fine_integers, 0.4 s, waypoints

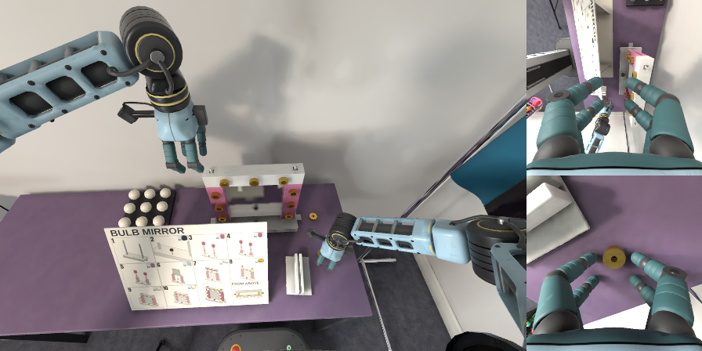R 380 -234 755, 0 0 -100, 87 -50 0, 44, tips 18 -30 131, 19 30 131, -19 30 131, -19 -30 131. L 448 130 1201, 0 1 -100, 100 -1 0, 30, tips 18 23 131, 19 -23 131, -19 -23 130, -19 23 131. Base. Head -2 52. Camera 129 -3 1546, 61 -3 -79, -4 -100 0
38042,-23449,75488,27194,15708,-70,4432,1848,-3041,13130,1857,3011,13113,-1857,3035,13116,-1857,-3029,13118,44760,12960,120120,-22248,-22070,-43,2995,1819,2298,13070,1857,-2316,13088,-1857,-2276,13044,-1857,2273,13077,0,0,0,-412,9059

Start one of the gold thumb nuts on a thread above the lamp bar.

38052,-23454,75462,27186,15705,-55,2013,1848,-1854,13124,1857,1859,13114,-1857,1876,13115,-1857,-1879,13116,44767,12968,120111,-22243,-22065,-47,2995,1817,2312,13074,1857,-2357,13103,-1857,-2268,13049,-1857,2346,13086,-1,-6,1,-410,9059
